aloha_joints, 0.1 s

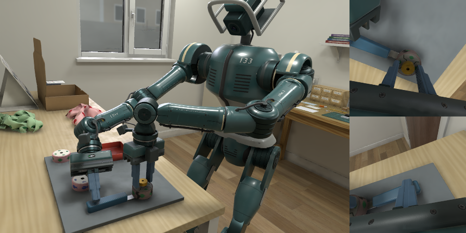R joints 59 6 -39 36 -99 57 -64, 682 -27 849, 33 72 -61, 91 -42 0, 0. L joints 74 5 -77 59 -109 91 -43, 551 10 863, 1 0 -100, -100 9 -1, 37. Torso joints 373. Base. Camera 1001 489 1272, -73 -61 -31, -66 75 8
[1.299, 0.084, -1.351, 1.027, -1.910, 1.585, -0.751, 0.34, 1.032, 0.110, -0.687, 0.635, -1.727, 0.995, -1.111, 0.00, 0.373, 0.000, 0.000, 0.000]

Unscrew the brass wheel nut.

[1.321, 0.089, -1.392, 1.025, -1.869, 1.563, -1.226, 0.34, 1.034, 0.102, -0.691, 0.608, -1.731, 0.997, -1.120, 0.00, 0.373, 0.000, 0.000, 0.000]
